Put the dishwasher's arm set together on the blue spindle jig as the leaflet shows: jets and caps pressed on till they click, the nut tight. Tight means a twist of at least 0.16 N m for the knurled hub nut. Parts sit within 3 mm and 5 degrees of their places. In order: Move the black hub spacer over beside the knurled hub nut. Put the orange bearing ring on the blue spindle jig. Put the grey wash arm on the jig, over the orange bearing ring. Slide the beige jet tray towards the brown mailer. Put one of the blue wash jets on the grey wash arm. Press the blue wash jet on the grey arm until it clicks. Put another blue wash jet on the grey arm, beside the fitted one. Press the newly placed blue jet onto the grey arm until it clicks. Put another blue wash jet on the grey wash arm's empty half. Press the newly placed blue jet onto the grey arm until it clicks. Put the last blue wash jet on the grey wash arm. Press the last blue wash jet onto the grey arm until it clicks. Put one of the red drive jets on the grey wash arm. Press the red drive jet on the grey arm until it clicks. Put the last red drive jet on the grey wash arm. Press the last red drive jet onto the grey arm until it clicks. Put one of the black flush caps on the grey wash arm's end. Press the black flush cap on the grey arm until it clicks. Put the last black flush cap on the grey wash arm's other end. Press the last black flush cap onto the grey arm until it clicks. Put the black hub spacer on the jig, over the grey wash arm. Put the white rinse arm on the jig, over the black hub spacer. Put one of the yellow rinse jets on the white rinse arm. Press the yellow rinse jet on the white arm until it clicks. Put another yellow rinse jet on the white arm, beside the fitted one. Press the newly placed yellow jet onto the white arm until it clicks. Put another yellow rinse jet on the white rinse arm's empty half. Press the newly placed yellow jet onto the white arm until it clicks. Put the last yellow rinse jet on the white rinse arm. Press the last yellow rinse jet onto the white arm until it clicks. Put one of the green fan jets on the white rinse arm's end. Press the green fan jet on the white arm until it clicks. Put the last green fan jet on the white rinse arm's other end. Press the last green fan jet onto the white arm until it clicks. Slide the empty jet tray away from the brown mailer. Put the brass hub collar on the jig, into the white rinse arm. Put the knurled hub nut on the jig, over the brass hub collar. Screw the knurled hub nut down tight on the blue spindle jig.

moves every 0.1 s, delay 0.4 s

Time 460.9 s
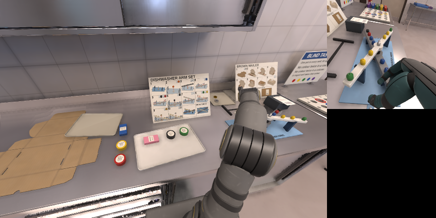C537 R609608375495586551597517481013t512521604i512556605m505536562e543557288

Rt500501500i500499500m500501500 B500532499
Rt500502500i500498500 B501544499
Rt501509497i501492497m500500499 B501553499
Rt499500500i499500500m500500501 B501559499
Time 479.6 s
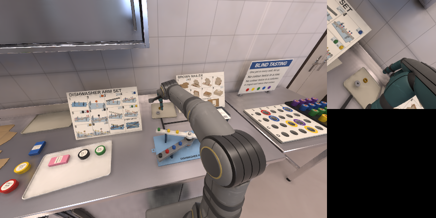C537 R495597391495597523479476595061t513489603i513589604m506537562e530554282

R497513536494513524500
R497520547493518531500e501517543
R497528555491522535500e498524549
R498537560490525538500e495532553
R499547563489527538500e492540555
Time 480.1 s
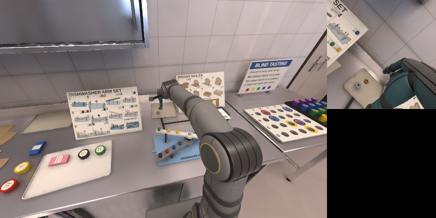C537 R494598394488597521485477596061t513489603i513589604m506537562e531555285

R499555562490528537500e489546553
R498560557491528534500e486550548
R497562549492526531500e484552541
R495560541493523527500e483552534
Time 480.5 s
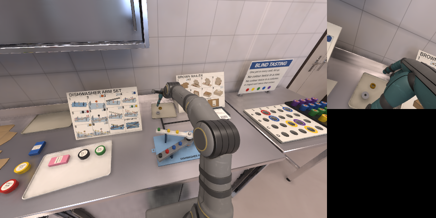C537 R492606411457588518515487598061t513489603i513589604m506537562e531563301

R494555532494520522500
R493547523496516517500
R494536515497512513500
R496522508499508508500
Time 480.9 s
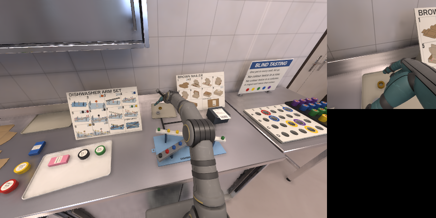C537 R490627433430565528548514586061t513489603i513589604m506537562e526583321

R498511504
hold
hold
hold
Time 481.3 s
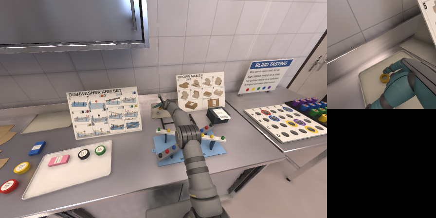C537 R488642441424553538558530576061t513489603i513589604m506537562e522595326

hold
hold
hold
R500499499
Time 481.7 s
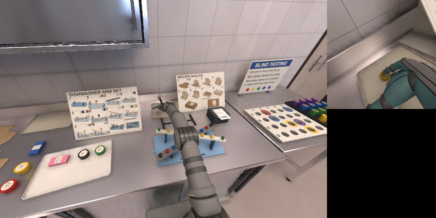C537 R487643441424551540560530574061t513489603i513589604m506537562e521596326

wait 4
R500504504
R499509508499500501500
R499512509
R499513508
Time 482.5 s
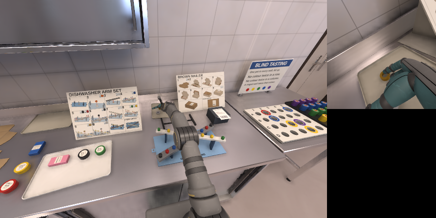C537 R487643441424551540560530574061t513489603i513589604m506537562e521596326

R500512505500500500500
R500511503
R500507501
hold
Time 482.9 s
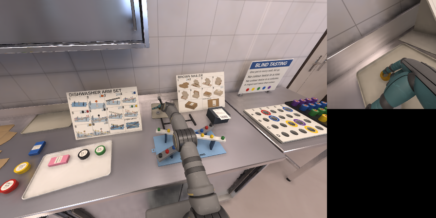C537 R487647444424551540559532574061t513489603i513589604m506537562e521603328

hold
R501500500
hold
hold
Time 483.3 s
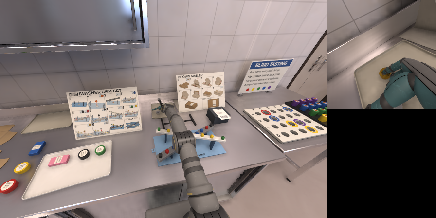C537 R486650444424551539559532574061t513489603i513589604m506537562e521606329

R505499496
R508499491498499499500
R511498487497499498500
R511497485496498498500
R512497485495498498500
R513497485495498498500
